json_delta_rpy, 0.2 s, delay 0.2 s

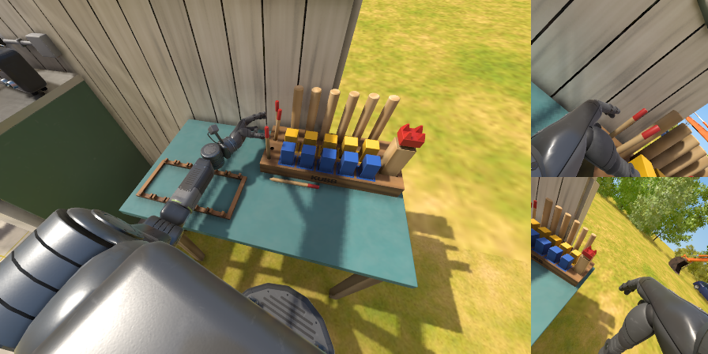R 418 -332 333, 17 5 -98, 95 25 18, 96, tips 15 -12 123, 23 106 124, 6 106 125, -10 40 67, -21 39 60. L 589 354 123, 62 -78 1, -78 -62 -3, 96, tips 15 12 123, 24 -106 124, 6 -106 125, -10 -40 66, -21 -39 60. Base. Head 31 50. Camera 90 38 602, 50 33 -80, 51 -86 -3

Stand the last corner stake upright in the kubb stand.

{"left": {"position": {"x": -5.0, "y": -6.1, "z": 29.3}, "rotation": {"roll": 4.9, "pitch": 3.1, "yaw": -1.0}}}
